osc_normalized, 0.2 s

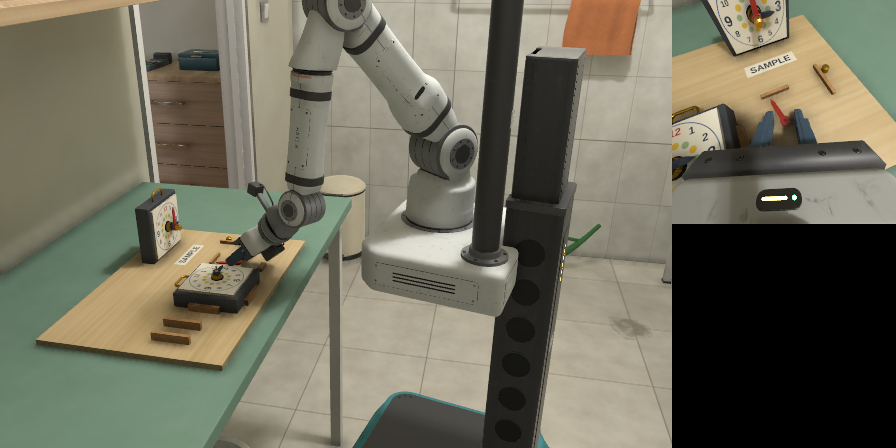R 407 272 29, 75 -9 -66, -12 -99 0, 29. Camera -309 1289 626, 40 -83 -39, -90 -43 -1

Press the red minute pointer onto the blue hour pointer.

[0.002, -0.006, -0.003, 0.000, 0.000, 0.014, 1.00]
